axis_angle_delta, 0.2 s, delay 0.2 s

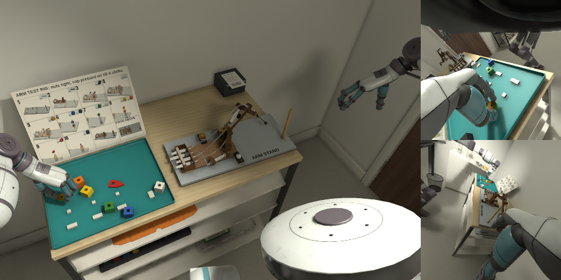R 805 -449 222, 0 1 -100, 9 100 1, 119, tips 21 -14 152, 30 130 154, 6 130 155. L 598 664 46, 0 0 -100, 5 100 0, 17, tips 21 -38 153, 34 -77 155, 9 -74 154. Base. Camera -36 240 1015, 66 -9 -75, -10 -99 4

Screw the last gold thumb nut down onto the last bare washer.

right position: 0.0 0.0 0.0; thumb: 0.0 0.0 0.0; index: 0.0 0.0 0.0; middle: 0.0 0.0 0.0
left position: 0.1 0.0 3.3; rotation: 0.14 0.80 -0.58 0.1; gripper: 0.3; thumb: 0.1 -1.2 -0.3; index: -0.1 0.7 -0.2; middle: -0.1 0.4 -0.2
base: 0.0 0.0 0.0
